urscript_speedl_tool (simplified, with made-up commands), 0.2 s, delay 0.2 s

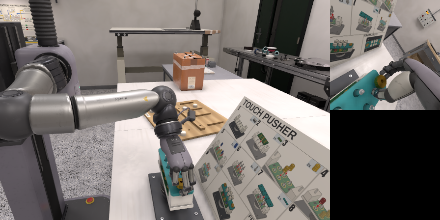R 43 355 392, 0 100 1, 37 1 -93, 32, tips 13 17 105, 20 61 105, 5 62 105, -9 34 55. Base. Camera 1220, 1 39 92, 100 -2 0

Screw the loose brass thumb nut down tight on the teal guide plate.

speedl(in_tool([-0.002, -0.003, -0.001, 0.01, -0.02, -1.97]), a=5)
rq_move(154)
set_thumb([0.000, 0.000, 0.000])
set_index([0.000, 0.000, 0.000])
set_middle([0.000, 0.000, 0.000])
set_ring([0.000, 0.000, 0.000])
set_base([0.000, 0.000, 0.00])
